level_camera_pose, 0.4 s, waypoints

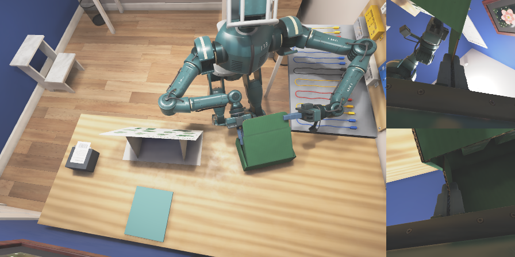R 129 908 326, 16 43 -89, 99 -7 14, 2. L 308 832 404, -99 -5 -13, 12 -78 -61, 3. Base. Camera 1035, -10 91 40, 99 11 0
R532727331516543411599493514002 L577708351401495487512422439003 B500500500

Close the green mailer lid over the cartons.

R532728331516544412599493514012 L577708351401495487512422439000
